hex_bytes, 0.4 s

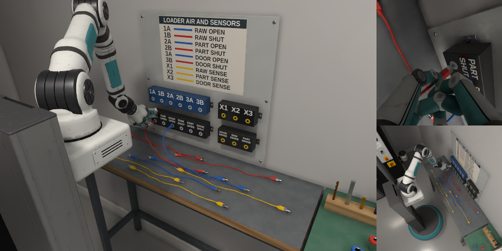R -227 644 1285, 39 75 54, 91 -20 -37, 13, tips 0 -5 143, -13 4 120, 15 22 108, -5 10 149, 20 7 92. Base. Camera 1646, -2 46 89, 100 4 0

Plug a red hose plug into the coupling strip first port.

89782B872800800800F058008008008008008008008008008008008008008008007FC800802
